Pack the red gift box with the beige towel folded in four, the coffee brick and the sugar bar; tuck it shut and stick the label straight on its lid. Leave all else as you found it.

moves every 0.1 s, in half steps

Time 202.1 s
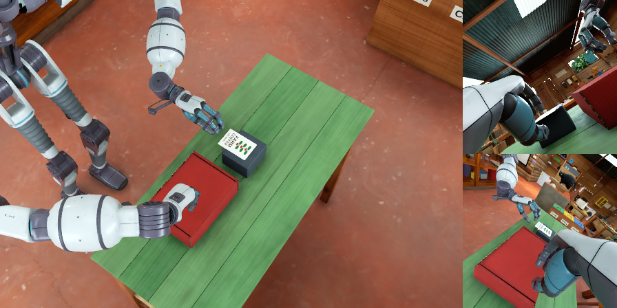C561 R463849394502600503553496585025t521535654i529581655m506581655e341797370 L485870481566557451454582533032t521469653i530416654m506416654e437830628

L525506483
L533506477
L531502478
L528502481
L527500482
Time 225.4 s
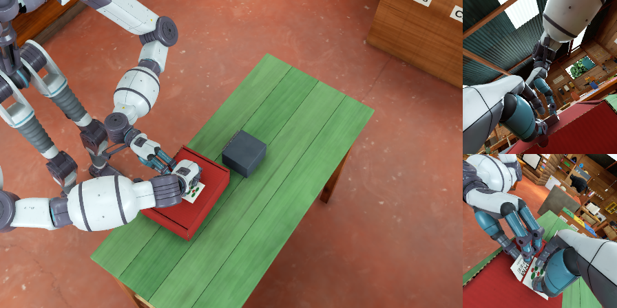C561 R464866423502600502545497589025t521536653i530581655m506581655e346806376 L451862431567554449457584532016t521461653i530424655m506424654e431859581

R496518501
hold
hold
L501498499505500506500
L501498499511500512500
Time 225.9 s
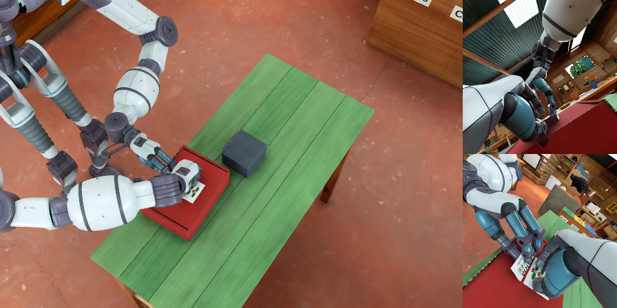C561 R463867423502600502545498589025t521536653i530581655m506581655e346806376 L451862431566556450455583534016t521461653i530424655m506424654e431859581

L503496497510500515500
Rt506498501 L501496499510500515500t501499500
L501496499512500516500
L501496499512500516500
Rt506498502 L500496500511500512500
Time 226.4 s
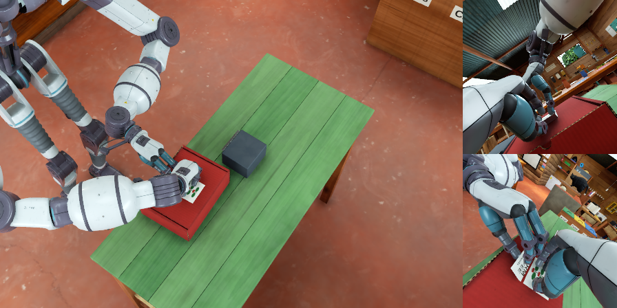C561 R463867423502600502545498589025t521535653i530581655m506581655e346806376 L451862431557570456444572542016t522461653i530424655m506424654e433858579

L499498501509500510500t500499500
L499500501507500507500t499500500
Rt506497501 L496500501505498506500
L496500501504498504500e506496495
L496500501502500506500
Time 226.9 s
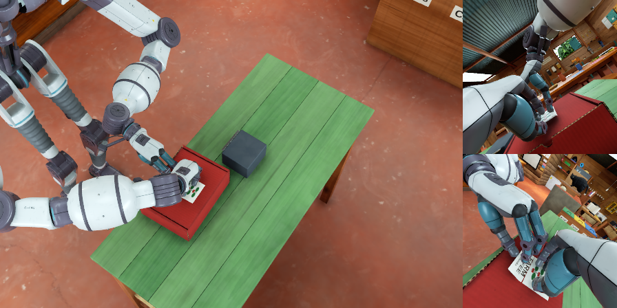C561 R463866423502600502545498589025t521536654i530581655m506581655e346806376 L449862432552576461439565546015t521460653i530424655m506424654e434857577

Rt507497501 L497500503502500506500
L497500503505500506500
L496500501505500506500
Rt507497500 L496498501504500504500
L497500503504500504500
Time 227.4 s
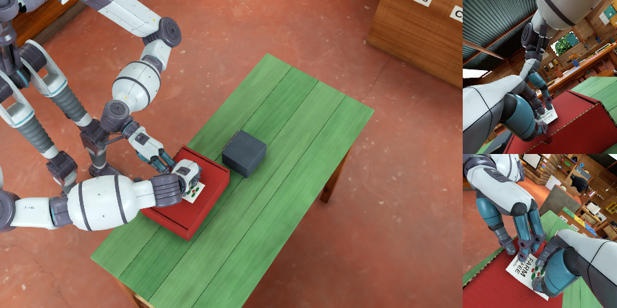C561 R464866423502600502545498589025t521535653i530581655m506581655e346806376 L448862433548580464436560548015t521460653i530424655m506424654e435857577

L497500503504500504500
L496500501504500504500
L496500501504500504500
hold
hold
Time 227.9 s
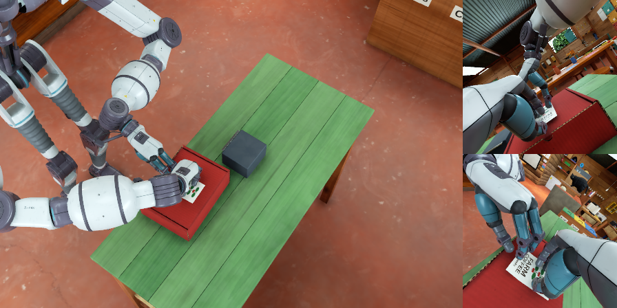C561 R463867423502600502545498589026t522535653i530581655m506581655e346806376 L446862434545583466434556550015t521460653i530424655m506424654e435857576

hold
Rt505498502
hold
hold
Rt504497501 L503502497
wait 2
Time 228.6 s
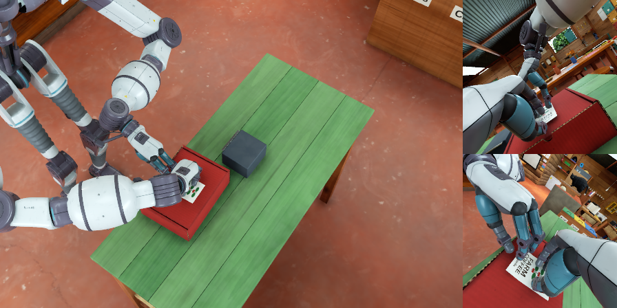C561 R463866423501600502545498589026t522535654i530581655m506581655e346806376 L447862434545583466434556550015t521460653i530424655m506424654e435857576

Rt503497501
L499500501
R496516498t503497500 L484498512
R494514500 L468496521e492506512
R493512501 L462498526e489508515
R490512504t503497501 L462504526499498499500e482510516
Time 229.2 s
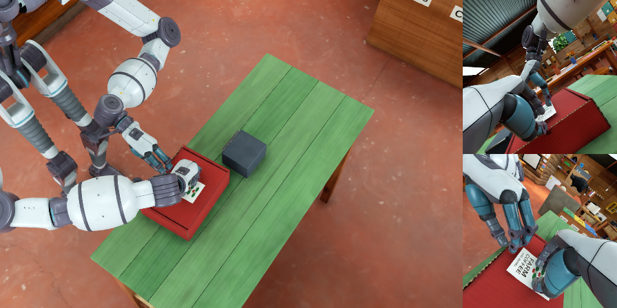C561 R463867423501600502545498589026t522535653i530581655m506581655e345806376 L441861438545582466434557550015t521460653i530424655m506424654e433858579

R484510506 L465514523492494488500e468518521
R480510510 L468522521486490478500e459524523
R478512511 L469534519483490475500e455528521
R480512510 L476538516484490476500e458524519
R480512510t503499501 L487540509490494485500e471516512
